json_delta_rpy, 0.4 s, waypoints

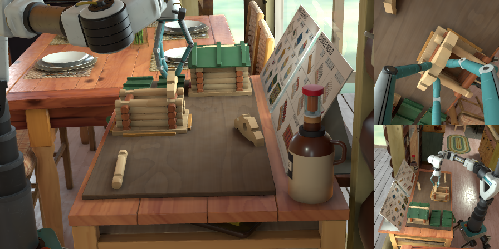R 461 -294 163, 0 0 -100, -91 42 0, 31, tips 0 -16 201, 21 13 200, -21 12 200. Base. Camera -116 -1828 620, 35 87 -35, 92 -39 -4

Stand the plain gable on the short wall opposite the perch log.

{"arm": {"position": {"x": 0.4, "y": 0.0, "z": -9.8}, "rotation": {"roll": 0.5, "pitch": 0.7, "yaw": 0.0}, "grip": 0.09, "thumb": {"thumb_x": 0.0, "thumb_y": 10.5, "thumb_z": -3.1}, "index": {"index_x": -1.9, "index_y": -7.7, "index_z": -1.4}, "middle": {"middle_x": 1.9, "middle_y": -7.7, "middle_z": -1.2}}}
